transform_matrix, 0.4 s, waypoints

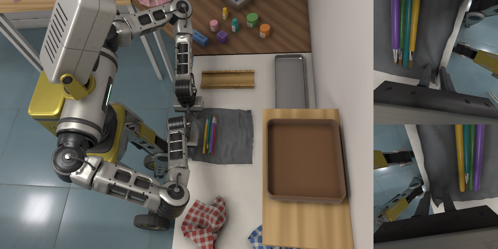R 289 -8 19, 0 0 -100, 100 0 0, 28. L 293 142 20, -1 0 -100, -100 0 1, 22. Base. Camera 549 -502 1222, -20 44 -88, 98 10 -17
right matrix: 0.004 1.000 -0.001 0.289 1.000 -0.004 -0.004 -0.008 -0.004 -0.001 -1.000 0.019; gripper: 0.028
left matrix: 0.000 -1.000 -0.006 0.293 -1.000 -0.001 0.001 0.142 -0.001 0.006 -1.000 0.020; gripper: 0.022
base: 0.000 0.000 0.000

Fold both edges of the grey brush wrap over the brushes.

right matrix: 0.005 1.000 0.000 0.289 1.000 -0.005 -0.004 -0.008 -0.004 0.000 -1.000 0.015
left matrix: 0.001 -1.000 -0.005 0.294 -1.000 -0.001 0.000 0.142 0.000 0.005 -1.000 0.014
